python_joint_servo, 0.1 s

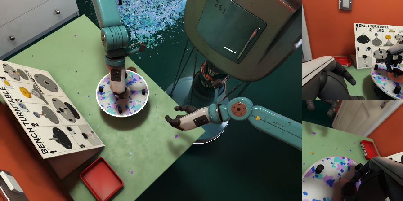R joints 80 41 -105 103 60 -47 30, 450 -142 118, -16 -14 -98, 72 66 -21, 16, tips 15 26 124, 16 69 125, 7 44 63. L joints 53 52 -93 124 -4 -39 126, 390 59 152, 3 -71 -71, -100 -4 0, 17, tips 16 -25 124, 15 -70 126, 7 -44 74. Torso joints 365. Base. Camera 666 201 899, -31 -28 -91, -73 68 4
right.servo_j([1.401, 0.723, -1.824, 1.792, 1.051, -0.817, 0.525])
right.gripper.move(0.016)
right.move_thumb(0.015, 0.026, 0.124)
right.move_index(0.016, 0.069, 0.125)
right.move_middle(0.007, 0.044, 0.063)
left.servo_j([0.925, 0.902, -1.623, 2.162, -0.075, -0.686, 2.207])
left.gripper.move(0.017)
left.move_thumb(0.016, -0.025, 0.124)
left.move_index(0.015, -0.070, 0.126)
left.move_middle(0.007, -0.044, 0.074)
torso.move(0.365)
base.move(0.000, 0.000, 0.000)

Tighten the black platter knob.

right.servo_j([1.318, 0.703, -1.739, 1.859, 0.800, -1.066, 1.116])
right.gripper.move(0.001)
right.move_thumb(0.018, 0.045, 0.119)
right.move_index(0.018, 0.052, 0.120)
left.move_index(0.015, -0.069, 0.126)
left.move_middle(0.007, -0.043, 0.074)
